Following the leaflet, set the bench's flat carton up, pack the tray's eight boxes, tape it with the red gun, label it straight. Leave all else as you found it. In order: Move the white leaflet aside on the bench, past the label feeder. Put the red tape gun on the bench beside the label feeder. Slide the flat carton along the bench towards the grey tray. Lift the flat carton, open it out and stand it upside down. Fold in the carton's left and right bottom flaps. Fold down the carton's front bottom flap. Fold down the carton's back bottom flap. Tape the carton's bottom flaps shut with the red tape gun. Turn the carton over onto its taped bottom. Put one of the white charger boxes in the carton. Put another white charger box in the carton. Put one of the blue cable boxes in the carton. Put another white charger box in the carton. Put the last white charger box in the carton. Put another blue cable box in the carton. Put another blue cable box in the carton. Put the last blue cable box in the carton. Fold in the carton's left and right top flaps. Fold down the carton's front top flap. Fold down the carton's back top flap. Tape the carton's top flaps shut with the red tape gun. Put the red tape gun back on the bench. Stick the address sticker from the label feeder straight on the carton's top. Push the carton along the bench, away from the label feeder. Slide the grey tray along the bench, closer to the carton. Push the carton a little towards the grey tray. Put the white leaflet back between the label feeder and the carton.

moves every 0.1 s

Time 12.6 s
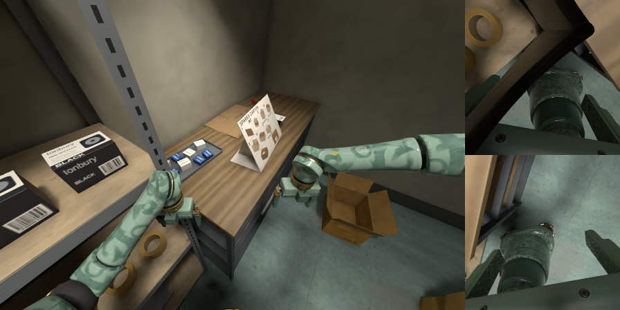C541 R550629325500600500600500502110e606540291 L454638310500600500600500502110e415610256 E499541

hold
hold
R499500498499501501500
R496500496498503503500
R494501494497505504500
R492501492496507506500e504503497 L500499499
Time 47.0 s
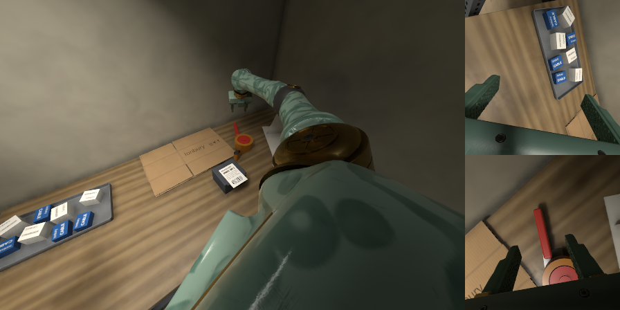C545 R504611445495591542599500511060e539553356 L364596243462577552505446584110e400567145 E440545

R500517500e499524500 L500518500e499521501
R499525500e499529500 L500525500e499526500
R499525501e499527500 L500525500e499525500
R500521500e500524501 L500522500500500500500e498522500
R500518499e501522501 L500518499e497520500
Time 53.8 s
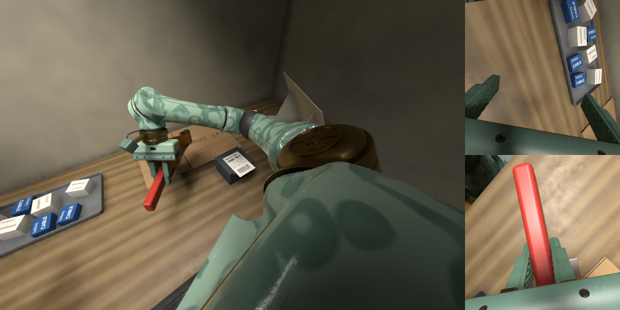C545 R445597312502590457400500496022e514569351 L370595239462577551505446584110e404568141 E440545

R491496480501487500500
hold
R500499499501499501500
R501499501
hold
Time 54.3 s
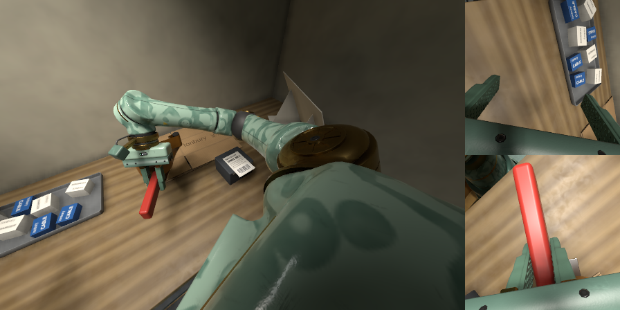C545 R443597308505590458401500488022e508569349 L370595239462577551505446584110e403568141 E440545

B500500498
B500501490
B500502480
B499503470
B499503459
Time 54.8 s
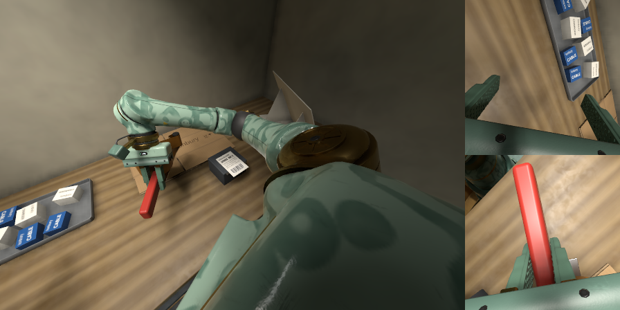C545 R443597308505590458401500488022e506569349 L370595239462577552505446584110e405568140 E440545

B499504450
B499505442
B499506434
B499506428
B499506423
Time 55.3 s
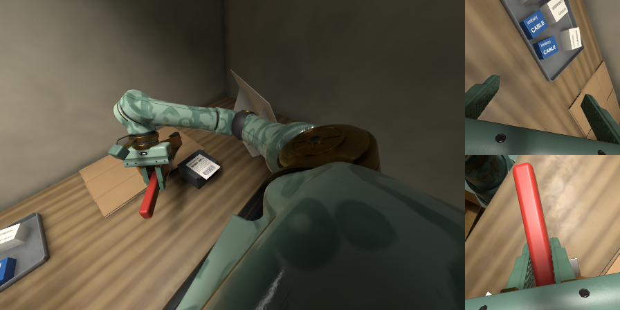C545 R443597308505590458401500488022e504569349 L370595239462577552505446584110e406568139 E440545

B499507420
B499507418
R500498499502500501500 B499507419
B499507419
B499507421
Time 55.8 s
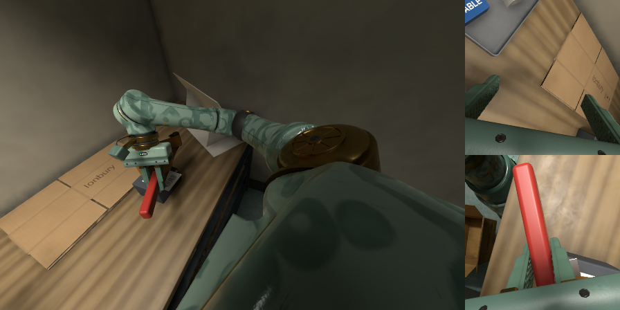C545 R443597308505591458401500488022e504569349 L370595239462577551505446584110e406568138 E440545

B499506426
B499506432
B499505439
B500504445
B500504455
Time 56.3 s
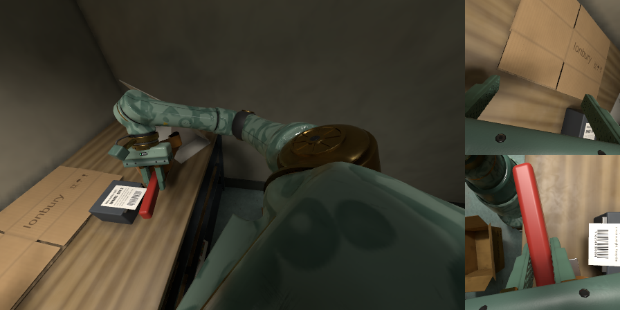C545 R443596308505591458401500488022e506569349 L370595239462577551505446584110e405568140 E440545

B499503465
B499502475
B500501486
hold
hold
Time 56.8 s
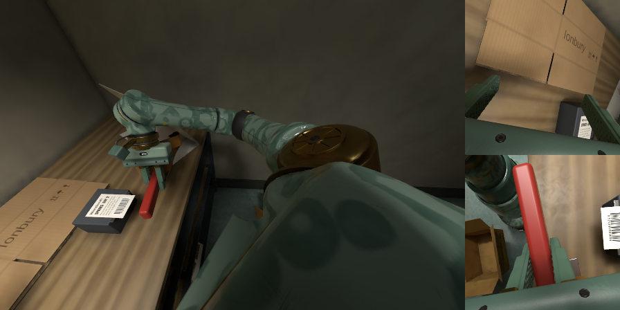C545 R443597308505591458401500488022e508569349 L370595239462577551505446584110e404568141 E440545

hold
hold
hold
hold
R501514498 L490506505500500500460
R501532497 L478513512500500500460
